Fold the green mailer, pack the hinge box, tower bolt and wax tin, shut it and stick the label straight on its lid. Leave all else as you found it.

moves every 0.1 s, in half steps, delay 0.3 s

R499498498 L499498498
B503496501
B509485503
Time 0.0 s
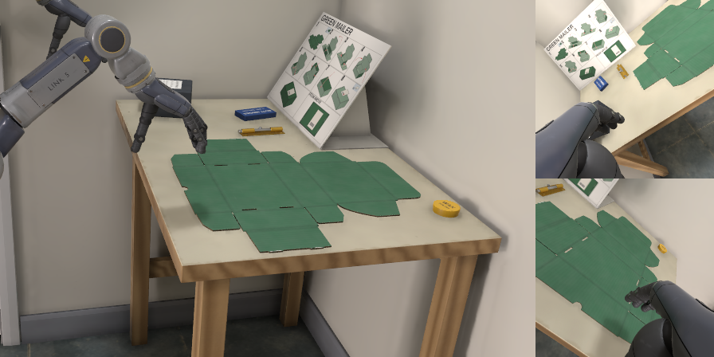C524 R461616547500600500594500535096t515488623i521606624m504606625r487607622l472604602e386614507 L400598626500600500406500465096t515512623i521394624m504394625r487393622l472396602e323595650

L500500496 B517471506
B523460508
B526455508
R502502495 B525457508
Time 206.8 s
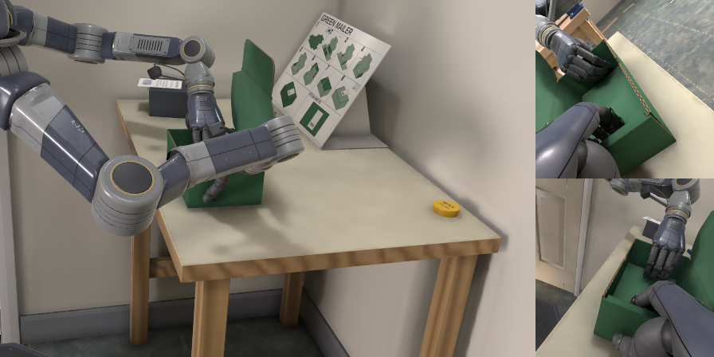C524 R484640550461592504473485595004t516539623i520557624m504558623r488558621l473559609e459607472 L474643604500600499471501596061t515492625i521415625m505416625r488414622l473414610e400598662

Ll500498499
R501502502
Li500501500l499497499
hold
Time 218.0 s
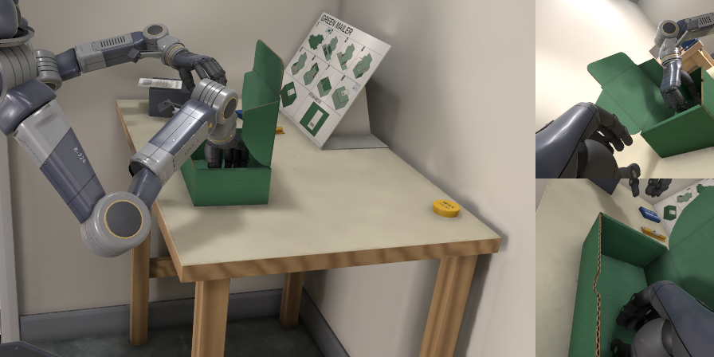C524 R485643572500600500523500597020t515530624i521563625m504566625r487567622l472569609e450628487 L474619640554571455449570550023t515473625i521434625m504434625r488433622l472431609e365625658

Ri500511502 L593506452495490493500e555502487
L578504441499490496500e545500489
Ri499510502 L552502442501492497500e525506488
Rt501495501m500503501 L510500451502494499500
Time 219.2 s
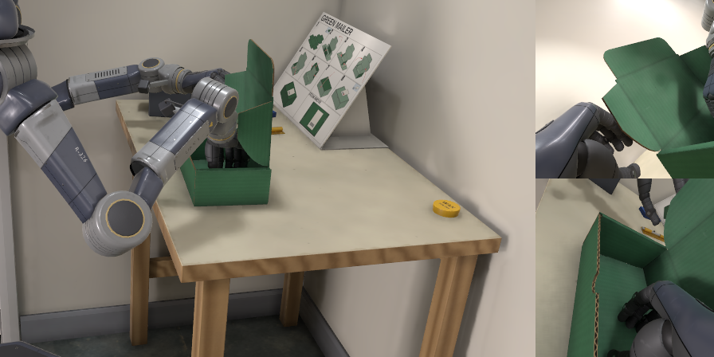C524 R485642572500600500523500597036t514519625i520570626m504569626r487567622l472569609e450628487 L486619622572559464447581525023t515473625i521434625m504434625r488433622l472431609e363636647

Rt502512499i500497500 L494492468501482504500
Rt502513498i500496500m500497499 L496490469502482506500i500498500
Rt502515498i500495500 L503492464502476510500
Rt502515498i500494500 L509496462503470512500
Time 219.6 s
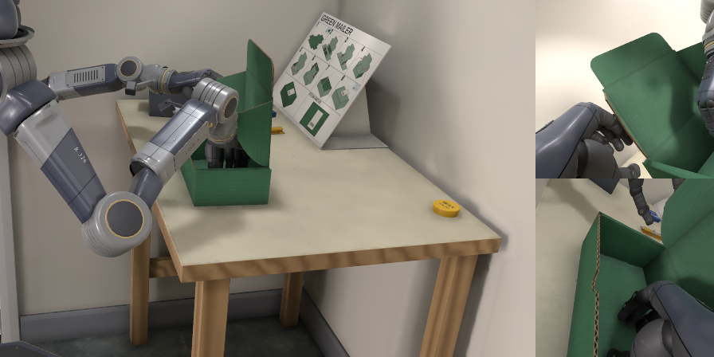C524 R486643572500600500523500597035t515520625i521571626m504568626r487567622l472569609e450628487 L483618614575562478440578517024t515473625i521434625m504434625r488433622l472431609e360636646

Ri500494500 L513498462502468516500
Rt500504499i500495500 L524498462501470519500
Rt499495500 L539494463501474519500
Rt498492501i500495499m500501500 L550492474500480517500
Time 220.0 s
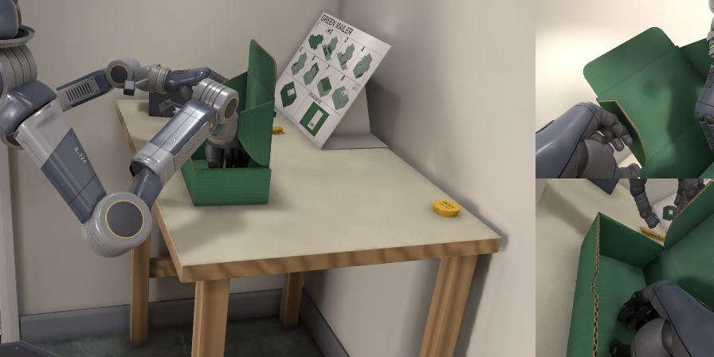C524 R486643573500600501523499597019t517534624i521569626m504566625r487567622l472569609e449628487 L484616608573567492433574507024t515473625i521434625m504434625r488433622l472431609e368646627

Ri500494499 L552494486501488513500i501498501
Rt499495501 L538496493501494508500
Rt499494501
Rt499493501 L504500499m500498501
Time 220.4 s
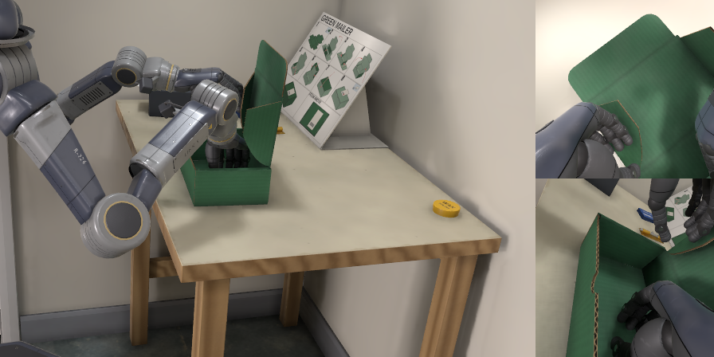C524 R486643573500600502523498597021t516532623i521568625m504566625r487567622l472569609e449629487 L493614602564577504424564494023t515473625i521434625m504434625r488433622l472431609e387641629

Rt498493502i501493500
Rt498492502
L509502501499500503500i499499500m500497501
Rt498492501 L516500502
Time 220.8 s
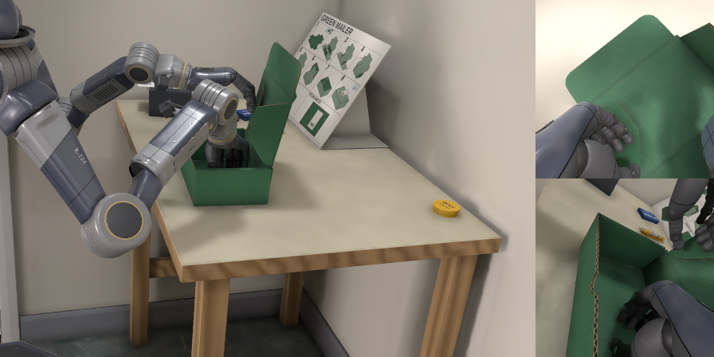C524 R486643573501600502523498597022t516530624i521568626m504567625r487567622l472569609e449628487 L495614602563578505423563493024t515473625i522433626m504435625r488433622l472431609e390639630

Rt498492501i500493498 L513500501501500502500i499500500
Ri500492498 L506500500501500502500
Li500500499m500497501
Lm500496501
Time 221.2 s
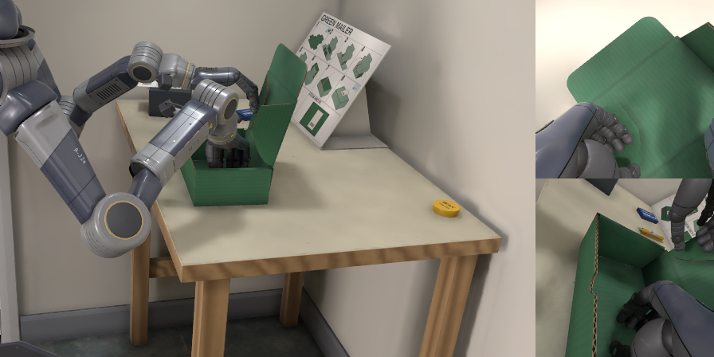C524 R486643573501600502523498597024t516528624i522567626m504567625r487567622l472569609e449628487 L497614603562578505422562493024t515473625i521433626m504435625r488433622l472431609e392638631

Li500501500
Rt499492502
Ri499498499
Rt499492502i499499499m500499500
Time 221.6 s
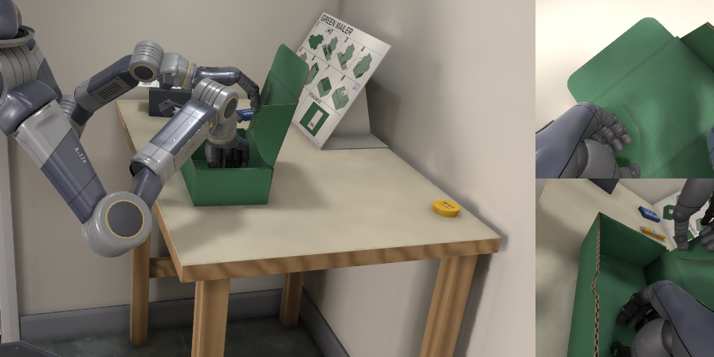C524 R485643573500600500523500597021t515529624i522562625m504567625r487567622l472569609e450628487 L497614603562579505422562493024t515473625i521433625m504434625r488433622l472431609e392638631

Ri499500500m500499501
Rt499491502i500504501 Lm499496501
Rt500490502i500505501
hold
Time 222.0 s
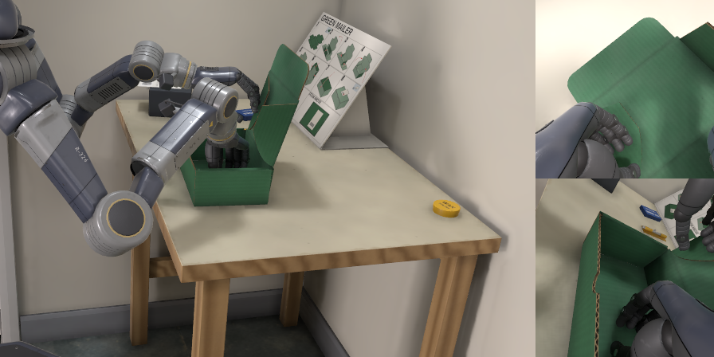C524 R485643572500600499523501597021t514529624i521562624m504567625r487567622l472569609e450628487 L497614603562579505422562493023t515473625i521434626m504434625r488433622l472431609e392638631

Rt500490502i500505501m501498501 Lm500496501
hold
Lt500501500i500499500m500495501r500499500l500499500
Rt500490502i501504501 L490500496500502504500t500509500i500491500m500486501r500490500l500491500
L474498489500506506500t500518500i500482500m500476500r500482500l500484500
L451496479501510513500t500524500i500476500m501468498r500482501l501480499
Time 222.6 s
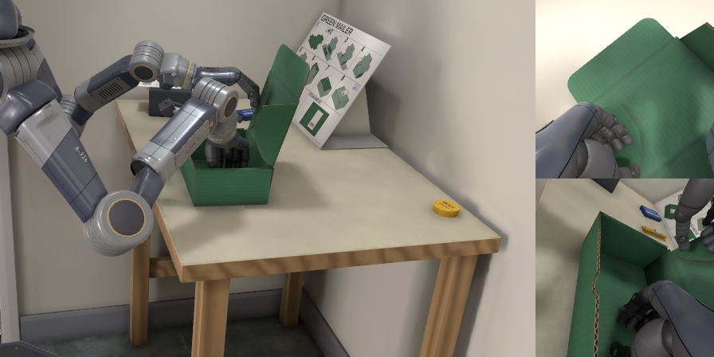C524 R486643573501600499523501597023t515528624i521565625m504566625r487567622l472569609e450628487 L497614603562579505422562493024t515473625i521434626m504434625r488433622l472431609e392638631

Rt499489502i500504501 L428494471501516519500m501472497r500485500l501486499
R495526493m499499500 L417492471500516522500m501479496r500489499l501493499
R495524493 L415494476500514526500l500497499e505488517
R497518493 L427498490498502533500m500496499l500497499e527474524
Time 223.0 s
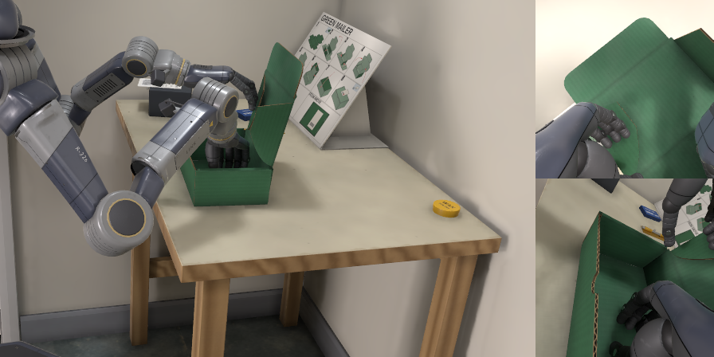C524 R486643573501600499523501597023t515528624i521566625m505566625r487567622l472569609e450628487 L486613599555584501416555499073t515495625i521411626m504403625r488414623l472410609e390638632

R497508493 L442502512496488538500m500502501r500499500
R498492494t500488502 L455504529496476543500m500507502
R497470497t500491501i500502501m500501500 L462506539497470546500m499511503
R497438499t500503499i500499500 L467506552497470542500m499511502
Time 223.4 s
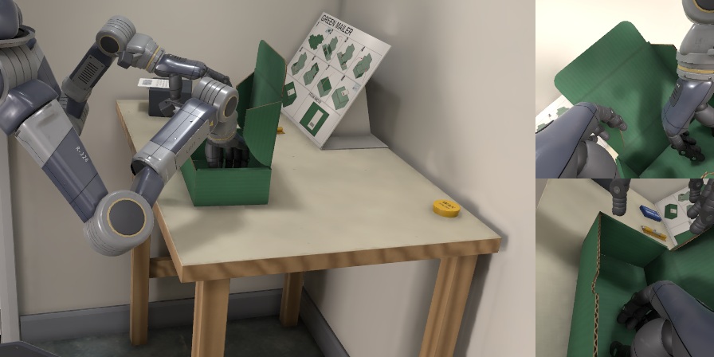C524 R485643572500600499523501597024t515527625i521567625m504566625r487567622l472569609e450627487 L471613597538592498407538501083t515498625i521408626m505393622r487407621l473407608e394634635

R497416497t500508498i500498500 L468508566496474534500e514472525
R488412486502506499500t500509498i500497499 L473508584498484522500e483486537
R481422469504514499500 L482508600500494511500m500502500e457500539
R471440443506524498500 L486506594
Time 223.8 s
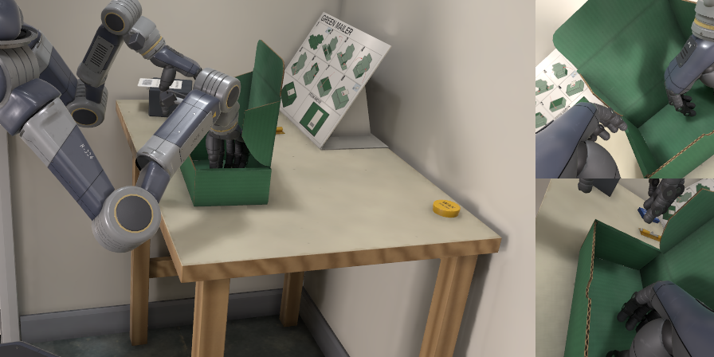C524 R486633571499600498523502597033t515520626i521569626m504566625r487567622l472569609e456622488 L463615607508600500402508480077t515498625i521408626m504405625r487407621l473406607e403626639

R460456417507536497500e470516447 L488504578
R461466402509542496500e457524440 L491504549
R466470397511544496500e450524445 L496502521
R484470396509544494500e454506434
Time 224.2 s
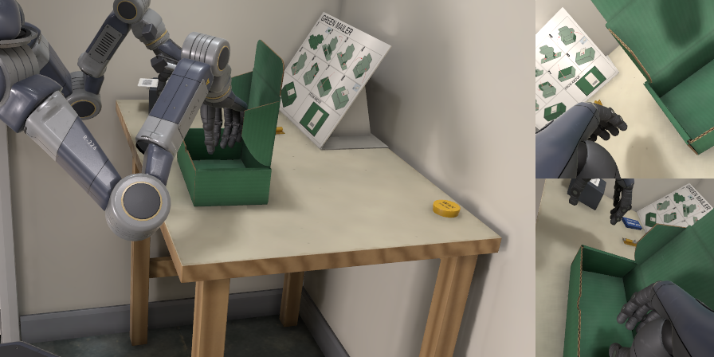C524 R481618562501600502536498593025t515527624i521566625m504566625r487567622l472569609e454621481 L459617627500600499403500475076t515498625i521408626m504407625r487407621l473406607e393627646

R508470396506544493500e459486424
R522470399504544494500e460476421
R527470401505544496500e460482438
R521474418505536496500e467486455
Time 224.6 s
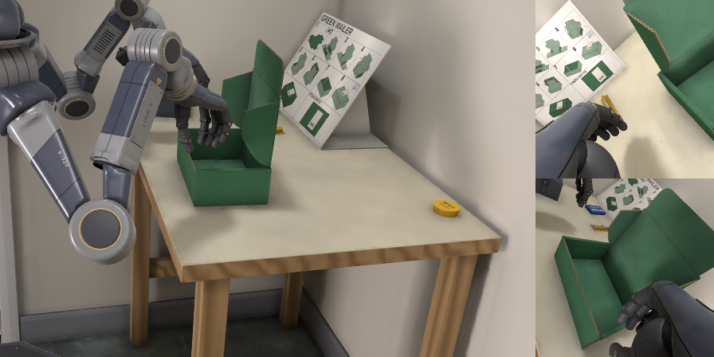C524 R476611540508599508565489575025t515527624i521566625m504566625r487567622l472569609e444622466 L458617632500600500403500475076t515498625i521408626m504408625r487407621l473406607e392628647

R514482443503524497500e474482461
R510490470501514497500e484484472
R503496490
hold
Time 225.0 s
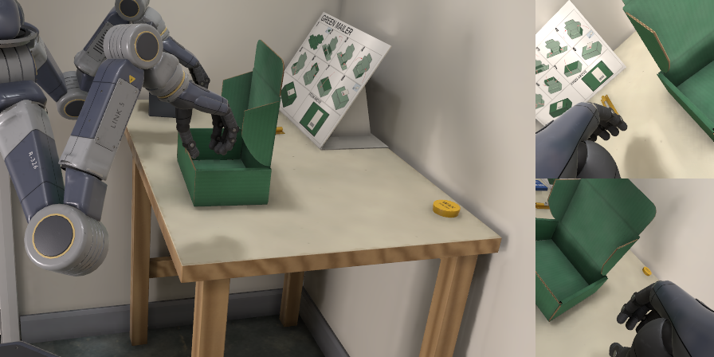C524 R481605520514599509584483552025t515527624i521566625m504566625r487567622l472569609e436618455 L458617632500600500403500475076t515498625i521408626m504408625r487407621l473406607e392628646

R498500501
hold
hold
hold
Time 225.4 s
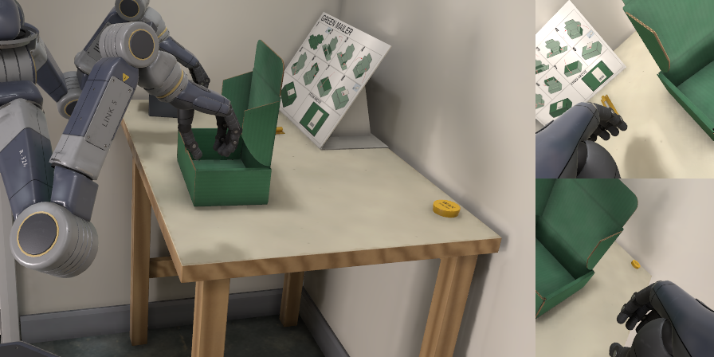C524 R482604518515598509586483549025t515527624i521566625m504566625r487567622l472569609e435617453 L459617632500600500403500475076t515498625i521408626m504408625r487407621l473406607e392628647

R496498500 L496498500
L494498500
hold
L498500501
hold
Le497496508
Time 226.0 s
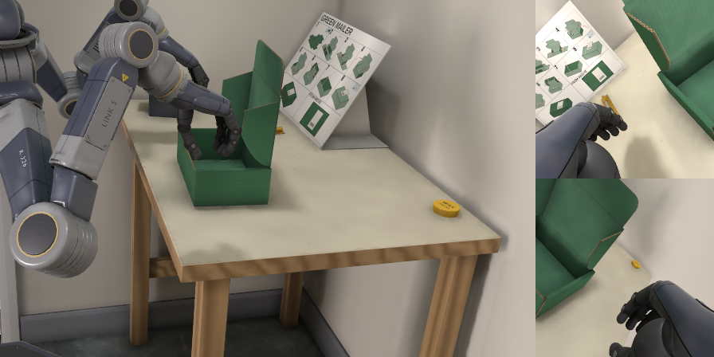C524 R482604518515598509585483549025t515527624i521566625m504566625r487567622l472569609e435617453 L458617632500600500403500475076t515498625i521408626m504408625r487407621l473406607e392628647

Le486480529
Le474464549
L498498501e471456557
Le470450555
Le470444553
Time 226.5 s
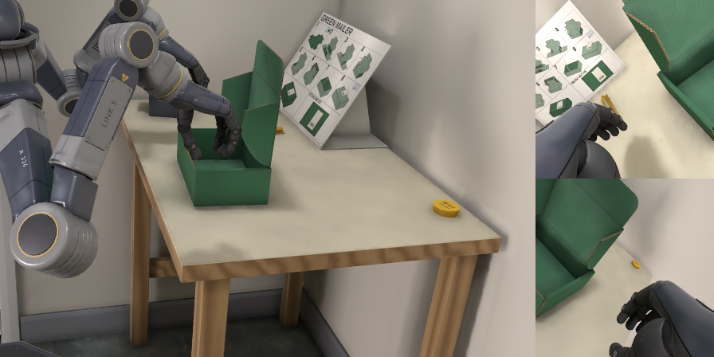C524 R482604518515598509585483549025t515527624i521566625m504566625r487567622l472569609e435617453 L458617632500600500403500475076t515498625i521408626m504408625r487407621l473406607e389624653

Le471438550
Le472432548
Le472426543
Le473420539
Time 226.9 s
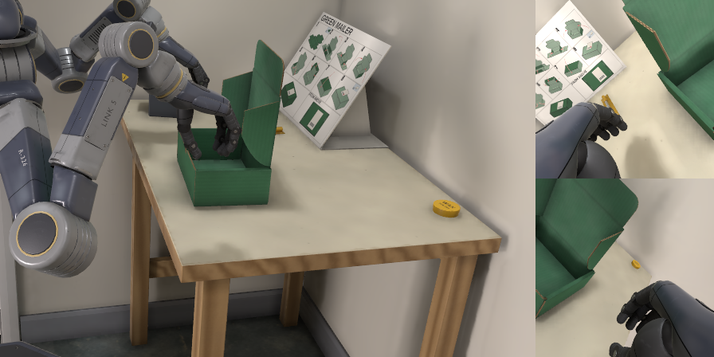C524 R482604518515598509585483549025t515527624i521566625m504566625r487567622l472569609e435618453 L458617632500600500403500475076t515498625i521408626m504408625r487407621l473406607e382611665

Le477430529
hold
hold
hold
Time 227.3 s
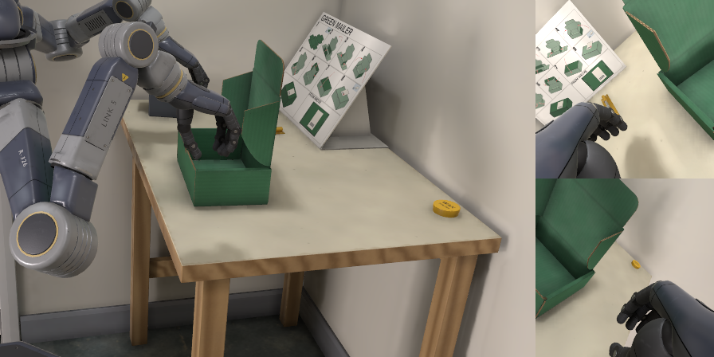C524 R482604518515598509585483549025t515527624i521566625m504566625r487567622l472569609e435617453 L458617632500600500403500475076t515498625i521408626m504408625r487407621l473406607e377595673

L506500515500504500500
L517504532500512500500e483502505
L530506555500524500500
L542508574500532500500
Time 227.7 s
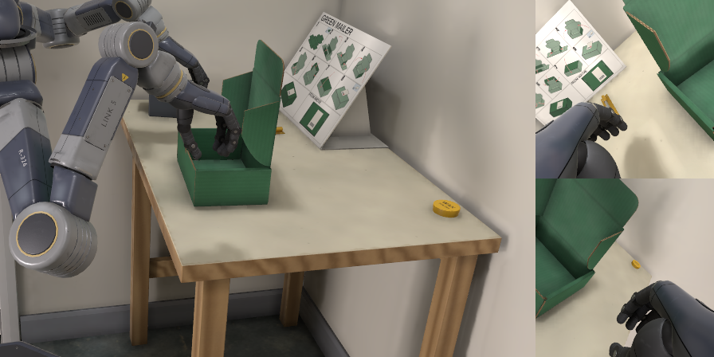C524 R482604518515598509585483549025t515527624i521566625m504566625r487567622l472569609e435617453 L458617632500600500403500475076t515498625i521408626m504408625r487407621l473406607e376594673

L549510584499536498500
L550510588501538497500
L550510588501538497500
L549510586502538499500
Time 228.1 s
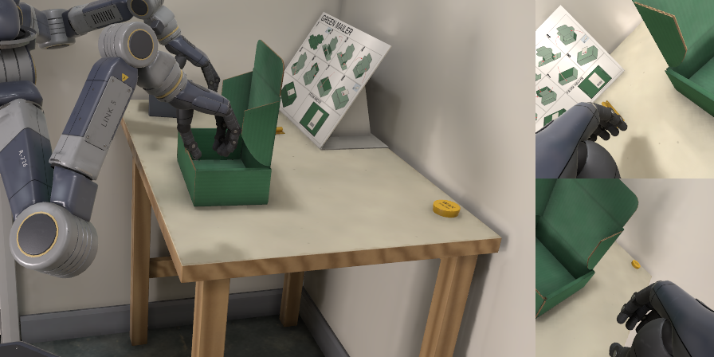C524 R482604518515598509585483549025t515527624i521566625m504566625r487567622l472569609e435617453 L468619648499600499400499498076t515498625i521408626m504408625r487407621l473406607e373595673

L549510584502538499500e553480492
L545510581502534499500
L533506562501526497500
L520504539502518499500
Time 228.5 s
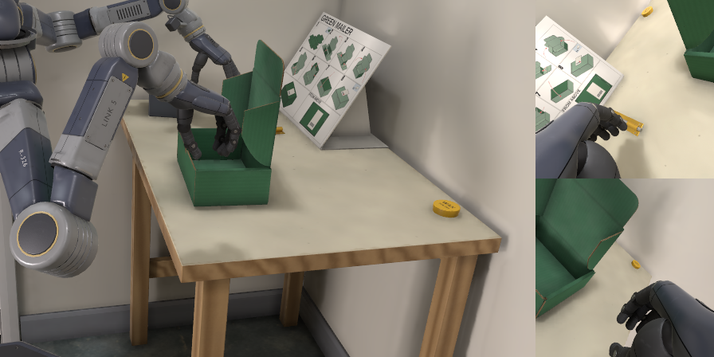C524 R482604518515598509585483549025t515527624i521566625m504566625r487567622l472569609e435617453 L478621665499600499403500524076t515498625i521408626m504408625r487407621l473406607e382594672

L508502520502508499500
hold
L498498501
hold
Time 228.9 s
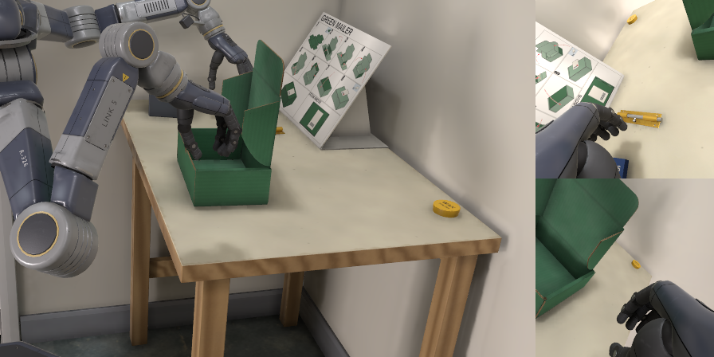C524 R482604518515598509585483549025t515527624i521566625m504566625r487567622l472569609e435618453 L485623677500600500409500541076t515498625i521408626m504408625r487407621l473406607e391590669

hold
L492500501 B501500498
L481498506500498500500 B503500495
L472498511500496500500 B505500492
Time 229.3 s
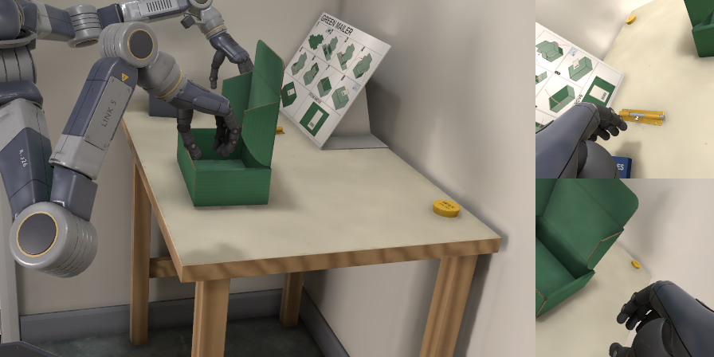C524 R482604518515598509585483549025t515527624i521566625m504566625r487567622l472569609e435617453 L486623677500600500409500541076t515498625i521408626m504408625r487407621l473406607e391590669

L465500514500496500500 B506499489
L457500517500494500500 B508499487
L450498520500494500500 B510499484
L444498522500492500500e449506514 B511499482
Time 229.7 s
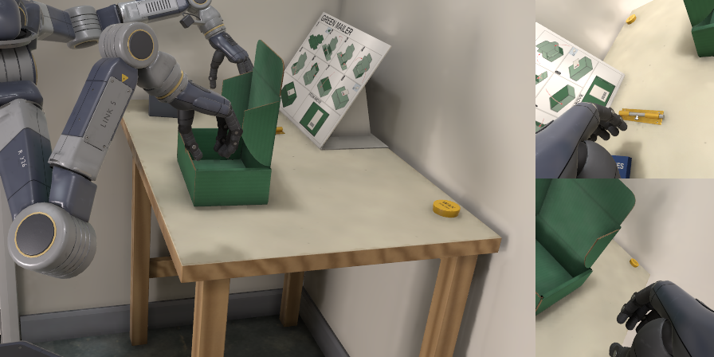C524 R483604516515598508587483547025t515527624i521566625m504566625r487567622l472569609e435617452 L485623677500600500409500541076t515498625i521408626m504408625r487407621l473406607e391592671

L439500524500492500500 B512499480
L435500526500492500500 B513499479
L433498527498492501500 B513499478
L433498527498492501500 B513499478
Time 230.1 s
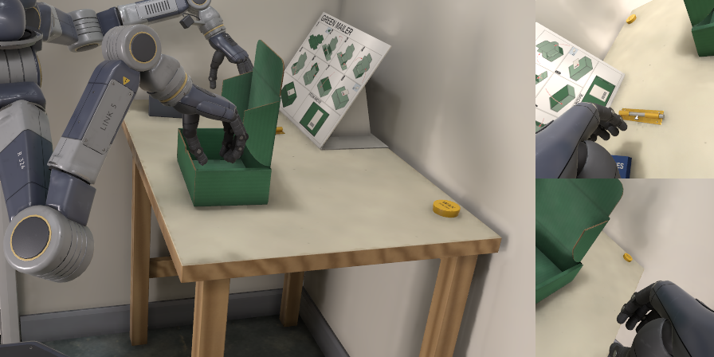C524 R486604510516598507589483542025t515527624i521566625m504566625r487567622l472569609e434617449 L485623677501600500409500540076t515498625i521408626m504408625r487407621l473406607e391594674

L435498526500492500500 B512499479
L437498525501492502500e446506504 B512499480
L440498522501492502500e448504504 B511499481
L446498522500492500500e455506501 B511499482
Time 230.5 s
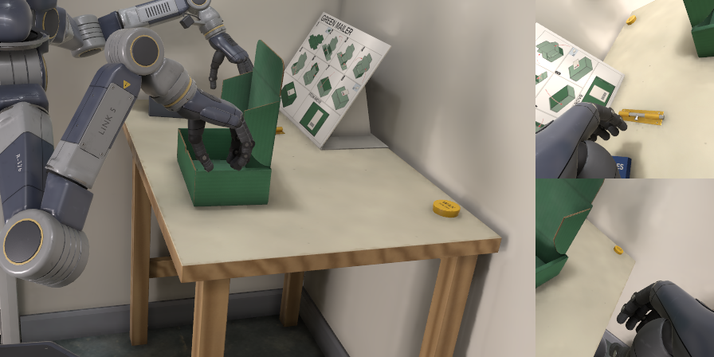C524 R489604504516598506592483536025t515527624i521566625m504566625r487567622l472569609e433618446 L485623677501600500409501541076t515498625i521408626m504408625r487407621l473406607e392598675

L454500519500494500500 B509500485
L461498516500496500500 B508500488
L468498513 B506500490
L479498506500498500500 B504499493
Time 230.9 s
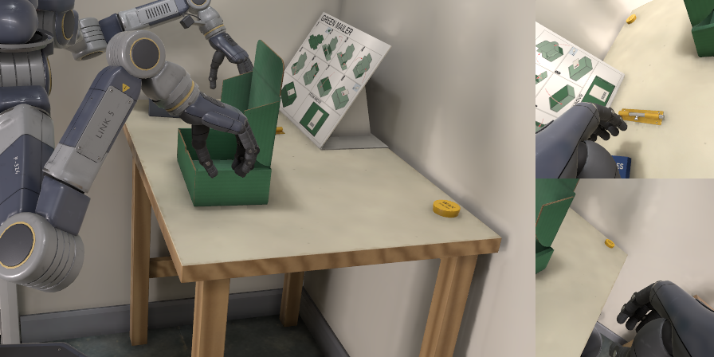C524 R491604497516599505594483531025t515527624i521566625m504566625r487567622l472569609e432617444 L485623677500600500409500541076t515498625i521408626m504408625r487407621l473406607e393600675

L490500502 B502500496
hold
hold
L498498501
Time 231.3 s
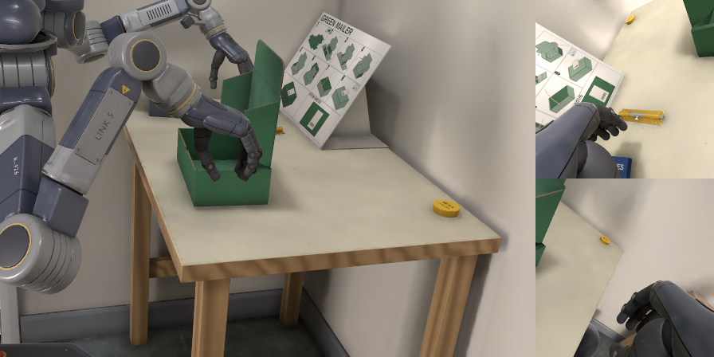C524 R492604495517598505594483529025t515527624i521566625m504566625r487567622l472569609e431618443 L486623677500600500409500541076t515498625i521408626m504408625r487407621l473406607e394601675

hold
hold
hold
L512506514500506500500
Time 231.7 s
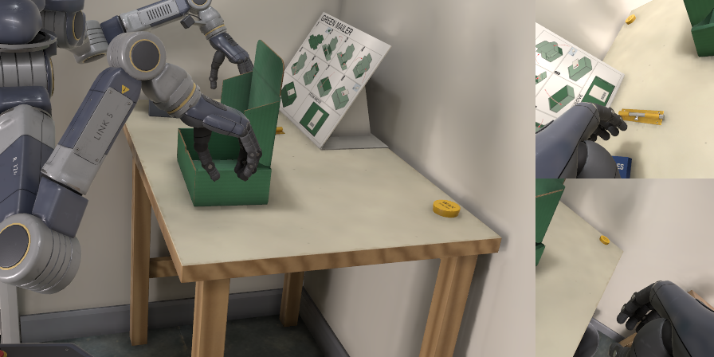C524 R492604496517598505594483529025t515527624i521566625m504566625r487567622l472569609e431617443 L485623677500600500409500541076t515498625i521408626m504408625r487407621l473406607e394601675

L530514531500510500500
L549524547500516500500
L561530560500522500500
L557534557500522500500
L548538550502518499500
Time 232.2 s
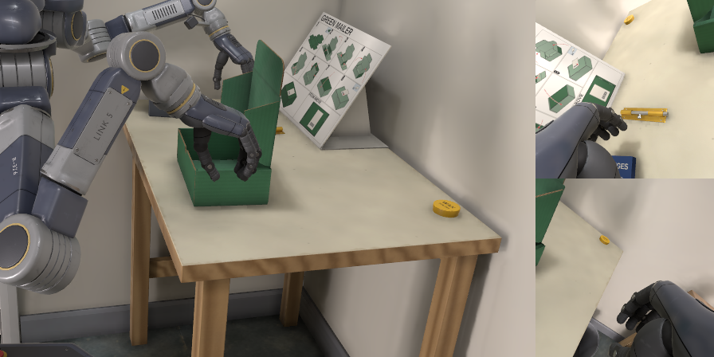C524 R491604496517598505594483529025t515527624i521566625m504566625r487567622l472569609e431617443 L490625682500600500411500546076t515498625i521408626m504408625r487407621l473406607e402599675

L534536536502512499500
L518530519502506499500
L505522507
L498510501
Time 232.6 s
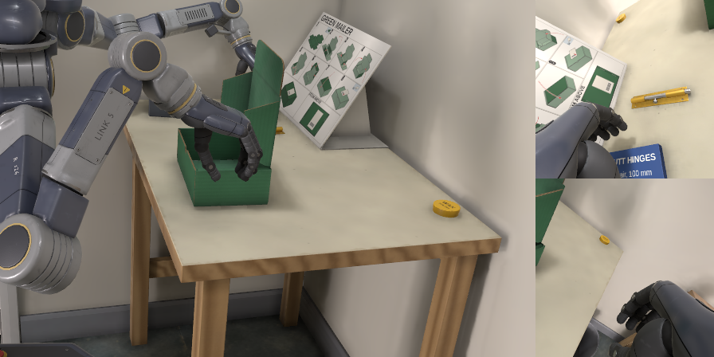C524 R492604496517598505594483529025t515527624i521566625m504566625r487567622l472569609e431617443 L502634694499600499419500559076t515498625i521408626m504408625r487407621l473406607e422592672

hold
hold
hold
hold
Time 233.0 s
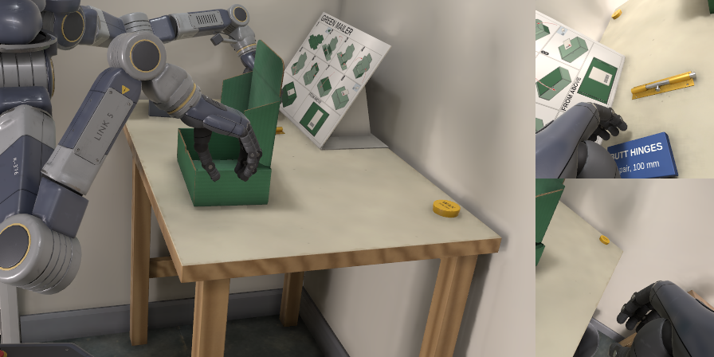C524 R491604496517598505594483529025t515527624i521566625m504566625r487567622l472569609e431617443 L504638696500600500420500560076t515498625i521408626m504408625r487407621l473406607e423593671

L499498498
hold
L499496498
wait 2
L497506497t500498500i500502500m500504500r500504500l500503501
L497514497t500496500i500504500m500505500r500505500l500504502
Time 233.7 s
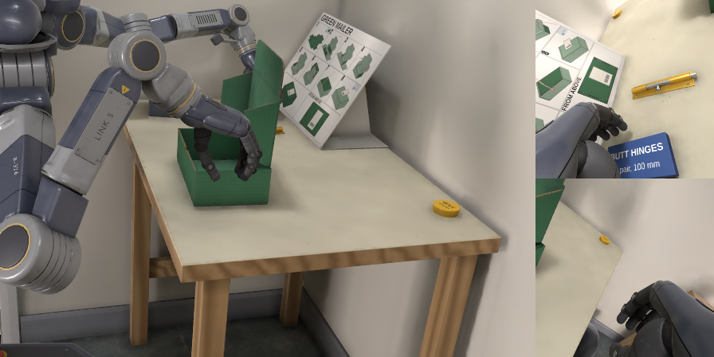C524 R492604496517598505594483529025t515527624i521566625m504566625r487567622l472569609e431617443 L504637696500600500420500560076t515498625i521408626m504408625r487407621l473406607e423592671

L497520499m500505500r500505500
L497522499500498500500t500496500i500504500m500505500r500505500l500507501
L497518499t500496500i500504500m500505500r500505500l500505500
L497510499m500505500r500501500l500502500
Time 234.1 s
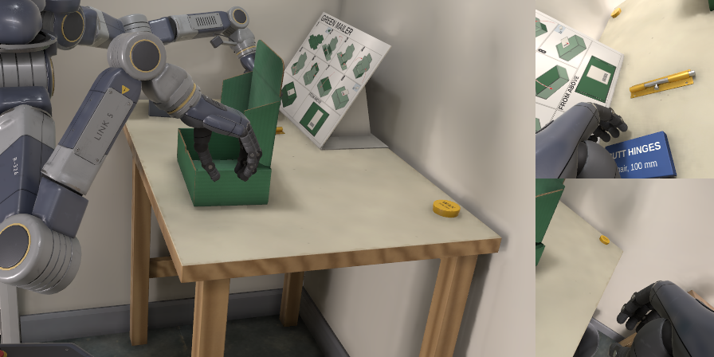C524 R492604496517598505594483529025t515527624i521566625m504566625r487567622l472569609e431617443 L504640695500600500420500560069t515495625i521411626m504412625r488411621l473409609e423594670

Lt500496500i500504500m500505500l499498499
Lt500496500i500504500m500505500r500499500l499497498
Li500504500m500505500r500499500l499497498
Lt500501500i500504500m501500500l499497498
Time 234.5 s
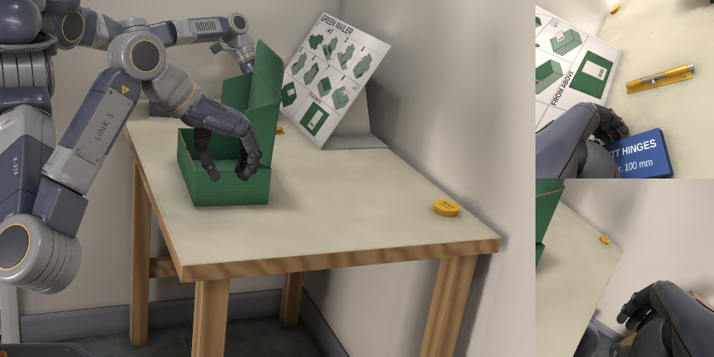C524 R492604496517598505594483529025t515527624i521566625m504566625r487567622l472569609e431617443 L504643695500600500420500560060t515492625i521415626m504418625r488414621l474418611e423595670

Li500505500m500499500l499492498
Li500505500
Li500505500
Li500506500
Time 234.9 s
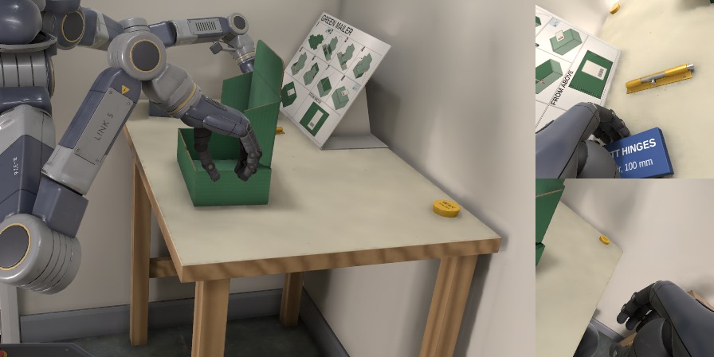C524 R492604496517598505594483529025t515527624i521566625m504566625r487567622l472569609e431617443 L504643695500600500420500560056t515491625i521422626m504419625r488413621l473415610e423595670

Li500506500
Lt500497500i500502500m500501500r500501500
Lt501488500i500505499m500503500
Lt501480498i500508498m500505499r500502500
Lt501479497i500510497m500505499r500503500
L499498498t501479497i500513497m500506499
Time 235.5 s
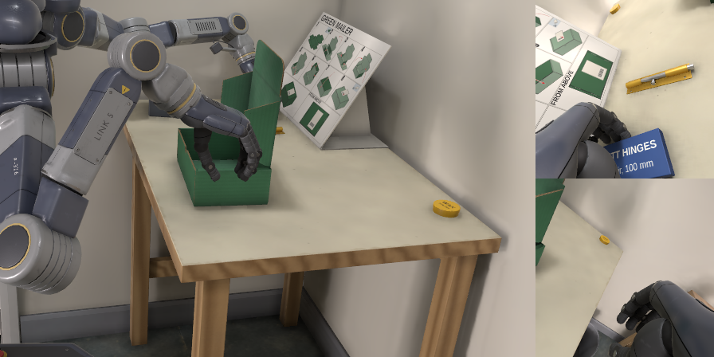C524 R492604496517598505594483529025t515527624i521566625m504566625r487567622l472569609e431617443 L504643695500600500420500560053t515491625i521426626m504420625r488414621l472410609e423595670

Li500515497m500507499r500503500
L499492498m500508499r500503500
L497484497
L495468493e488488507
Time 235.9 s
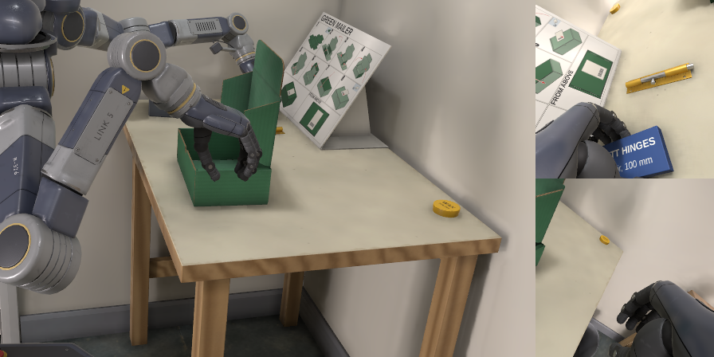C524 R492604496517598505594483529025t515527624i521566625m504566625r487567622l472569609e431617443 L504643695500600500420500559049t516487624i521426625m504421625r488416621l472410609e423595670

L491454488499496498500e477488513
L478454472499488498500
L464464454500482500500
L455470441500478500500
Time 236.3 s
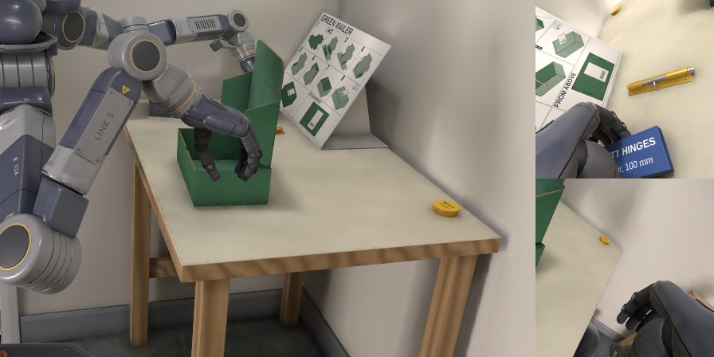C524 R492604496517598505594483529025t515527624i521566625m504566625r487567622l472569609e431617443 L504639695500600500419500559049t516488625i521426625m504422625r488417622l472410609e420594672

L448472428500474500500
L442474420500470500500e415532497
L438474415500468500500e418526494
L436474409498466501500t499479497m501506499r500502500e426524488
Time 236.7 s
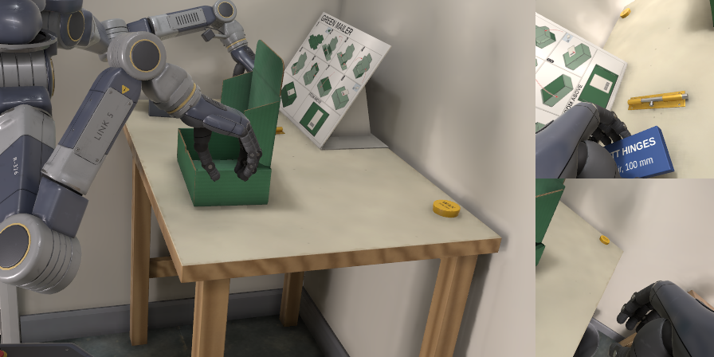C524 R491604496517598505594483529025t515527624i521566625m504566625r487567622l472569609e431617443 L496631684500600500411500546049t516488625i521427625m504422625r488417622l472410609e402602674

L435474407498464501500e436520487
L435472407498466501500e445516487
L433474408498466501500e457508489
L433474408498466501500e469500493
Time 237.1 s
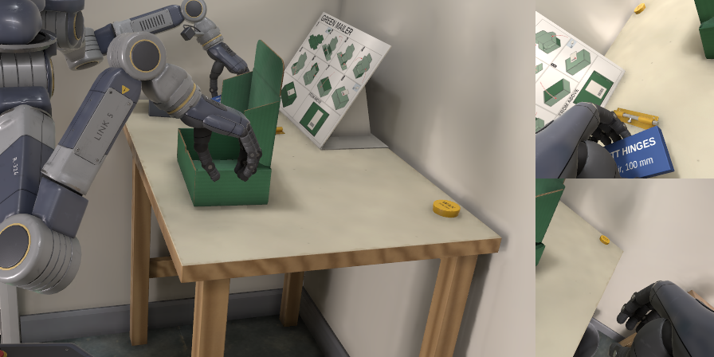C524 R491604496517598505594483529025t515527624i521566625m504566625r487567622l472569609e431617443 L482626666500600500402500522049t516488625i521427625m504422625r488417622l472410609e385607672

L433474408498466501500
L438474409500466500500
L450478406501470502500
L467484401499478503500e582458534
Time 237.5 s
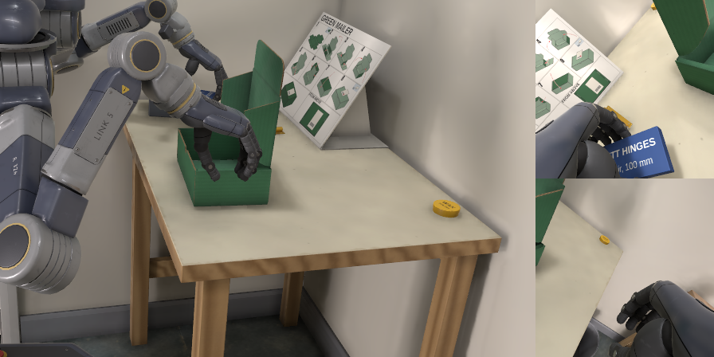C524 R491604496517598505594483529025t515527624i521566625m504566625r487567622l472569609e431617443 L467621646500600500400500496049t515488625i521427625m504422625r488417622l472410609e377608670

L491490396498488501500e618426537
L508496391e649386529
L518498389e671364503
L520498389e680370465
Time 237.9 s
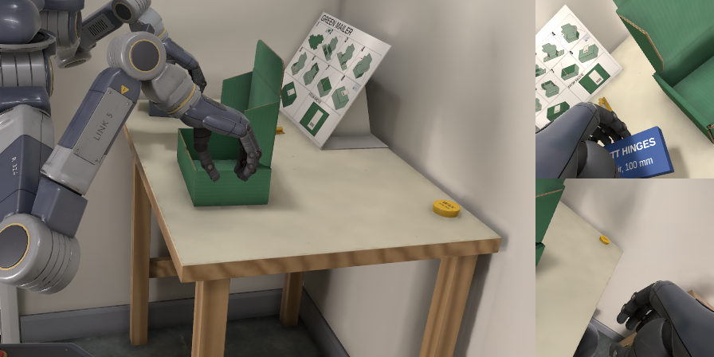C524 R491604496517598505594483529025t515527624i521566625m504566625r487567622l472569609e431617443 L458617625501600500403501475049t515488625i521427625m504422625r488417622l472410609e393598676

L520498389498498501500e669378428
L526500397e642412409
L539502420e598464422
L554504451e553496455
